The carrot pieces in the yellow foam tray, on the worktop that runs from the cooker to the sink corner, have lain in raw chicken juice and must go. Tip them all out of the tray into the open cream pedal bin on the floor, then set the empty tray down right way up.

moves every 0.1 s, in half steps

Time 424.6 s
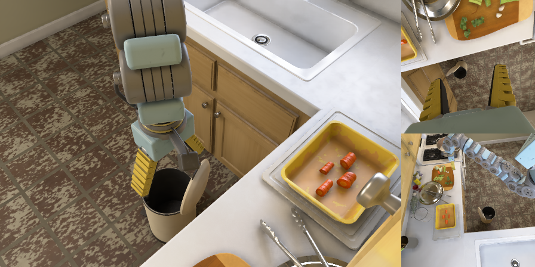C552 R483633335500600500427500432092e473573391

hold
hold
R506504498499500498500
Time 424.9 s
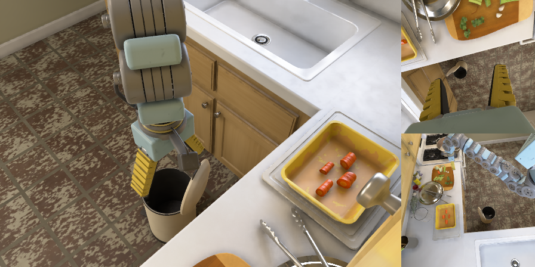C552 R483633335500600500427500432092e473573391

R512506496499500496500
R519510496498500494500
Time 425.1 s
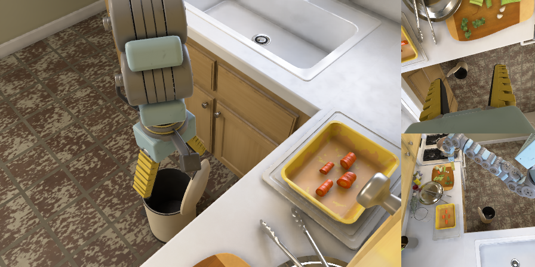C552 R483634335501600500427500432092e473574390

R529512492499500491500
R536518492499500491500e512520496
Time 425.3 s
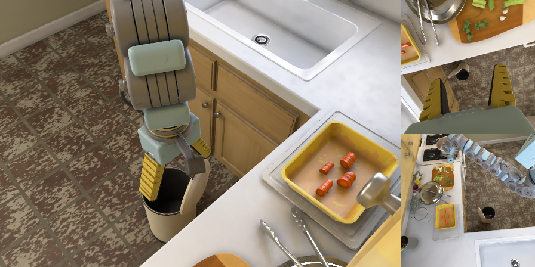C552 R487636334505600499427503432092e473575390

R544518489498500489500e514532495
R546526493498502487500e508536494
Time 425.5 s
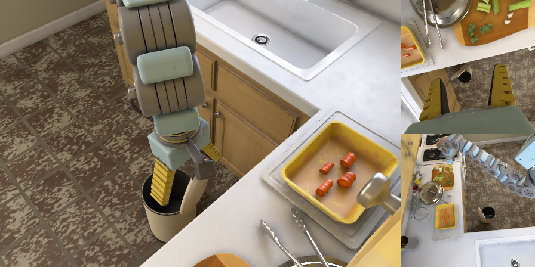C552 R490637333507600499427504432092e475578389

R554522487496502483500e508540494
R558530489498502482500e515550494
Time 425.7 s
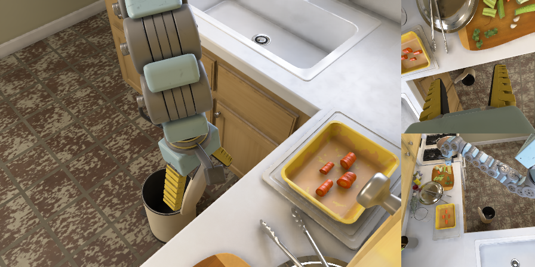C552 R498640331515599497427509432092e476581389

R560536492498502482500e518556495
R564536490496504481500e515558497
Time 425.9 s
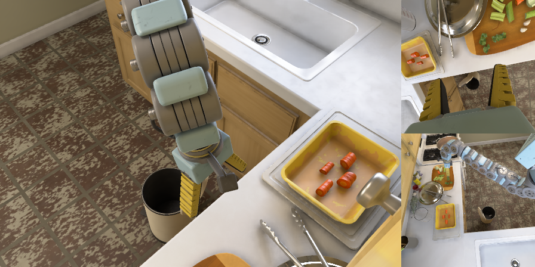C552 R504645331521598497427514433092e479587388

R565536492496504481500
R565540496496504481500
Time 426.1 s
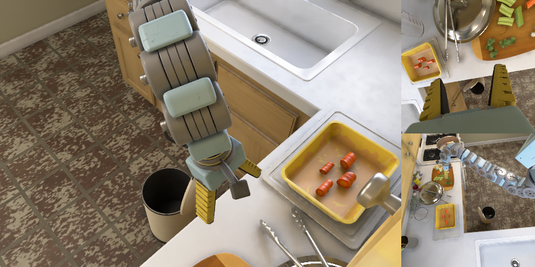C552 R512648330528596496427518434092e480592388

R565542499498504482500
R566544503498504482500
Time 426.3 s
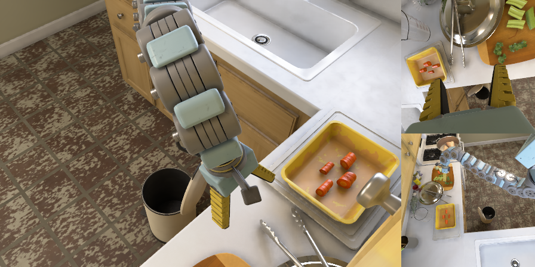C552 R519653330534594495428523435092e482597388

R565546506498506482500e533590513
R560548510498506482500e537590518
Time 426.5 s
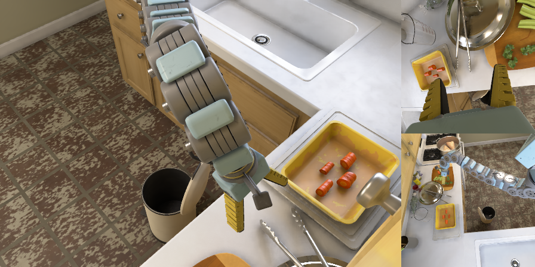C552 R526658330540591494428527436092e485606389

R562552513497506485500e534584521
R555550516496504488500e523574523
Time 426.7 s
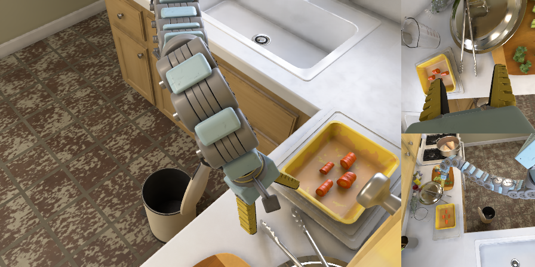C552 R532663332545589492428531437092e489615391

R552548520498504489500e523570526
R549544522498504489500e518566526
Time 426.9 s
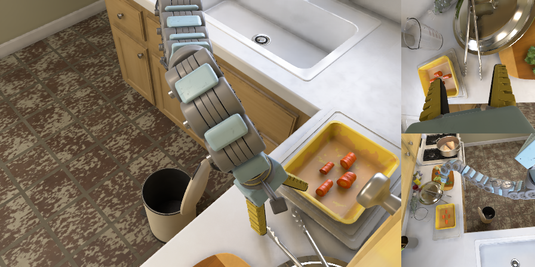C552 R538668334549587491429533438092e491622394

R547544526497502492500e518564529
R542542529497502492500e515560533
